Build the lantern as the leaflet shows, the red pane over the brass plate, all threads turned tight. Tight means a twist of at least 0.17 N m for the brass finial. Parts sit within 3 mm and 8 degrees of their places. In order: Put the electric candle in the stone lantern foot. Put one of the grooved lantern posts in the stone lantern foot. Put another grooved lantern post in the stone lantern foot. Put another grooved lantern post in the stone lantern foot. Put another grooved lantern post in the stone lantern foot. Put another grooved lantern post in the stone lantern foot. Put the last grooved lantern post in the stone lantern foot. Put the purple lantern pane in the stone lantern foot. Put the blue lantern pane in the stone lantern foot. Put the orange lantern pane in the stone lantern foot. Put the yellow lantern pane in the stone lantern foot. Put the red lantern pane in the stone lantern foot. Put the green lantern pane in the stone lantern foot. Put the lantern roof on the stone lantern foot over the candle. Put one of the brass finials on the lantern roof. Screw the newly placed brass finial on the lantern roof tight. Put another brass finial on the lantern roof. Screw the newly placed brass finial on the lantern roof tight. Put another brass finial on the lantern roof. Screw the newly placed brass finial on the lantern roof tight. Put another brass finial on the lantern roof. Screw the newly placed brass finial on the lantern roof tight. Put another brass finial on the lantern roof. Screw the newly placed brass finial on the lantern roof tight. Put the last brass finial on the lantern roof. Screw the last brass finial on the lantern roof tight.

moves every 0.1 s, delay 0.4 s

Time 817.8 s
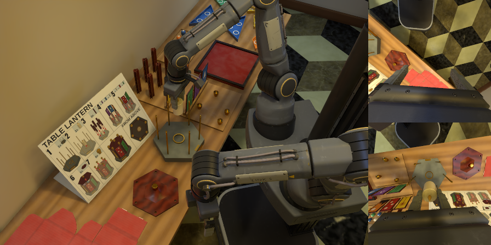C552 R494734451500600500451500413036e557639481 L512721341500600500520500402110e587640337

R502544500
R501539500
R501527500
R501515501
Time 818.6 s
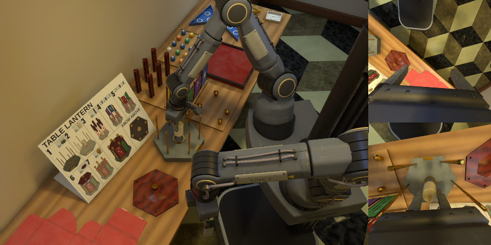C552 R494769452500600500450500413036e537648472 L512722342500600500520500402110e587640337

hold
R501501500
hold
hold
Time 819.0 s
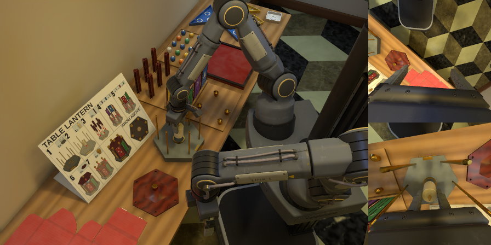C552 R494773452500600500450500413036e534649471 L512721342500600500520500402110e587640337

hold
R501505500
R501510500500500499500
R501511500
R500509500
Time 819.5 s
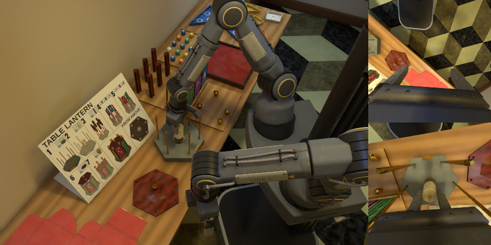C552 R494774452500600500450500413036e534649470 L512721342500600500520500402110e587640337

R501507500
R501505500
R501503500
hold
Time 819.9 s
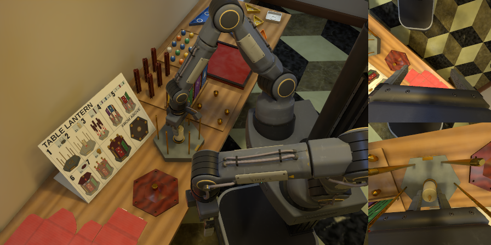C552 R494777452501600500450500413036e531651469 L512721342500600500520500402110e587640337

hold
R500496500
R500494500
R501499500
